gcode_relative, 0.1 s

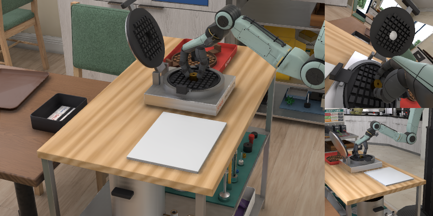R 601 60 956, 0 0 -100, 100 -3 0, 21, tips 16 38 148, 31 78 150, 8 78 149, -13 48 76. Base. Camera -391 1532 1785, 54 -69 -48, -80 -60 -3

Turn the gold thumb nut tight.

G91 G1 X-0.2 Y-0.6 Z0.8 A0.1 B-0.1 C-5.7 S5.8
M100 (index) 0.0 -0.3 -1.1
M100 (ring) 0.0 0.0 -1.3
